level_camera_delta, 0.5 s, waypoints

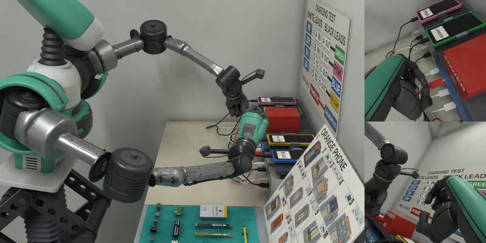R 208 504 1267, 38 30 88, 15 -95 26, 7, tips 17 31 106, 18 63 107, 6 43 74, -10 40 66, -21 39 60. L 222 585 1476, 33 94 -10, -5 -9 -99, 0, tips 17 -38 107, 19 -53 109, 6 -45 63, -10 -43 56, -22 -42 51. Base. Camera 714, -1 36 93, 100 2 0

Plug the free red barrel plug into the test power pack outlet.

R500500500i500499500m500500501r500499500l500500500 L506499499500502501500t503479486i505520484m500501500r500500500l500500500 B500500500
